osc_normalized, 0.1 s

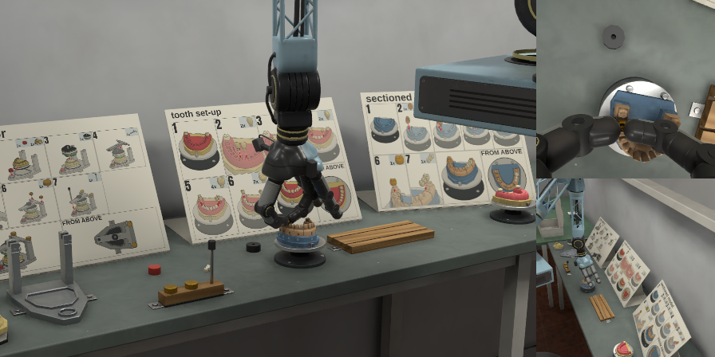R 520 144 82, 15 -12 -98, -8 -99 10, 2, tips 0 -17 158, 30 110 169, 0 8 160, -30 106 171. Camera -631 1381 600, 68 -69 -25, -71 -70 1

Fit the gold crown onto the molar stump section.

[0.000, 0.000, -0.009, 0.000, 0.000, 0.000, 1.00, 0.000, 0.000, 0.000, 0.000, 0.000, 0.000, 0.000, 0.000, 0.000, 0.000, 0.000, 0.000]
